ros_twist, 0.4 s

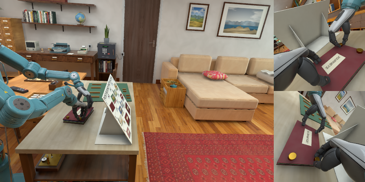R 493 -150 841, -1 -1 -100, 92 40 -2, 10, tips 14 34 124, 24 58 125, 7 59 126. L 552 -7 842, -21 -27 -94, -66 74 -6, 59, tips 18 -10 124, 21 -83 125, 5 -84 125. Base. Camera 293 -1109 1388, 49 79 -36, 86 -51 6

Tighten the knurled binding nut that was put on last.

right_twist: {linear: {x: 0.002, y: -0.001, z: 0.001}, angular: {x: 0.00, y: -0.02, z: -2.05}}
right_gripper: {position: 0.000}
right_thumb: {thumb_x: 0.000, thumb_y: 0.000, thumb_z: 0.000}
right_index: {index_x: 0.000, index_y: 0.000, index_z: 0.000}
right_middle: {middle_x: 0.000, middle_y: 0.000, middle_z: 0.000}
left_twist: {linear: {x: 0.000, y: 0.000, z: 0.000}, angular: {x: 0.00, y: 0.00, z: 0.00}}
left_gripper: {position: 0.059}
left_thumb: {thumb_x: 0.000, thumb_y: 0.000, thumb_z: 0.000}
left_index: {index_x: 0.000, index_y: 0.000, index_z: 0.000}
left_middle: {middle_x: 0.000, middle_y: 0.000, middle_z: 0.000}
cmd_vel: {linear: {x: 0.000, y: 0.000}, angular: {z: 0.000}}
